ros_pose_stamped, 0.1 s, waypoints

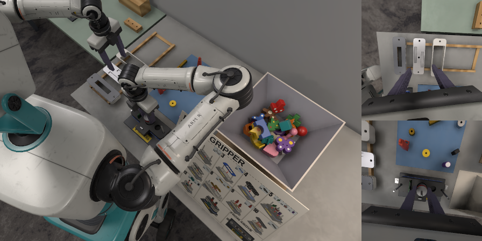R 325 -75 86, -1 0 -100, -36 -93 0, 35. L 500 139 132, 0 0 -100, 98 -18 0, 70. Base. Camera 17 -390 900, 37 21 -90, 36 -93 -7
right_pose: {position: {x: 0.3254, y: -0.0749, z: 0.0857}, orientation: {x: 0.983, y: -0.184, z: -0.002, w: 0.002}}
right_gripper: {position: 0.0350}
left_pose: {position: {x: 0.5003, y: 0.1394, z: 0.1319}, orientation: {x: 0.768, y: 0.640, z: -0.001, w: 0.000}}
left_gripper: {position: 0.0699}
base: {forward: 0.0000, left: 0.0000, turn_left: 0.000}

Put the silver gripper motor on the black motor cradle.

right_pose: {position: {x: 0.3254, y: -0.0749, z: 0.0797}, orientation: {x: 0.983, y: -0.184, z: -0.002, w: 0.002}}
right_gripper: {position: 0.0003}
left_pose: {position: {x: 0.5000, y: 0.1391, z: 0.1321}, orientation: {x: 0.768, y: 0.640, z: -0.001, w: 0.000}}
base: {forward: 0.0005, left: 0.0000, turn_left: 0.001}
